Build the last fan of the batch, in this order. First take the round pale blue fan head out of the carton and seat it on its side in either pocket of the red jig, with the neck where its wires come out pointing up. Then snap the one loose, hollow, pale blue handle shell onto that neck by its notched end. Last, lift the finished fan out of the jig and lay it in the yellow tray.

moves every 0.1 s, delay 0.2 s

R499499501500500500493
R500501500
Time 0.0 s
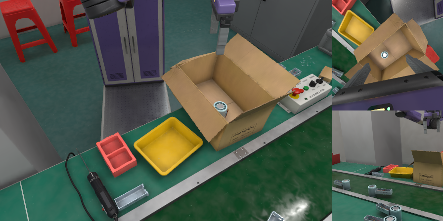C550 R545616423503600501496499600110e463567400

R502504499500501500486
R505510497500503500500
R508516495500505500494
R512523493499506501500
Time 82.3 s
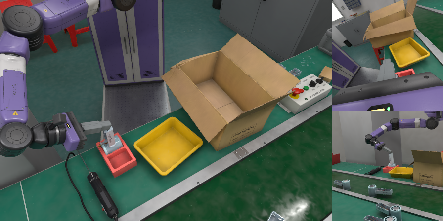C550 R457660371570547554556511418000e398599413

R498519503
R498520504499500505500
R497521504
R497521504
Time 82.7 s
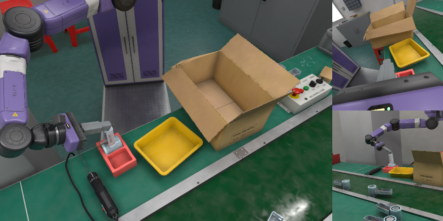C550 R457660370571546554556511418000e398600413

hold
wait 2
R497522505
R497523505
hold
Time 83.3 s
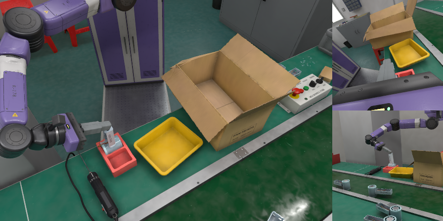C550 R457660371571545554555511417000e398600413

R497524504
R498523504
R498520504
R498517504
R498513503
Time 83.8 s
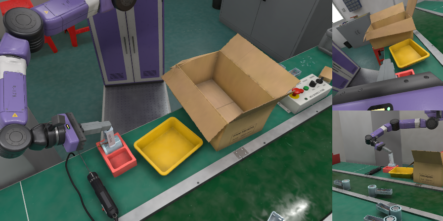C550 R457660371571545554555511417000e398600413

R499509502
R499506502
R500502501
R500500500
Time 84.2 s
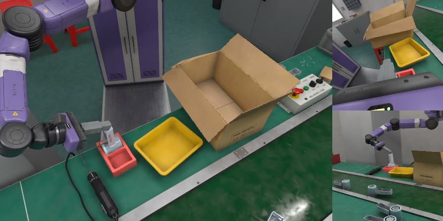C550 R457660371570547554555512418000e398599413

R500498500
R501496500
R501494500
hold
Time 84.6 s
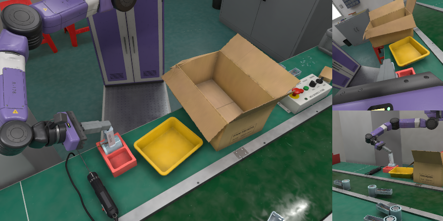C550 R457660371569549553555513417000e398597414

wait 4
R500500501
hold
hold
hold
R501500501500500500540
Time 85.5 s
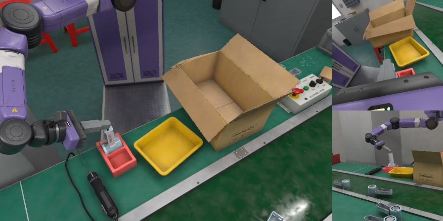C550 R457659370569550553555512417000e398596414

R501500501500500500540
R500499501500500500540
R500499501500500500534
hold
hold
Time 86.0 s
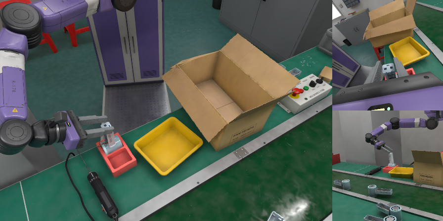C550 R457659371569550553555513417048e398597414

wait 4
R499501500
R498506500
R496514501
R495523502
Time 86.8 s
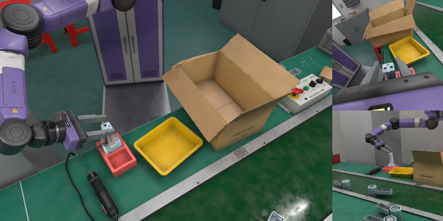C550 R457660370569550553555513417050e398597414

R495528502
R497530503
R498530504
R498529504
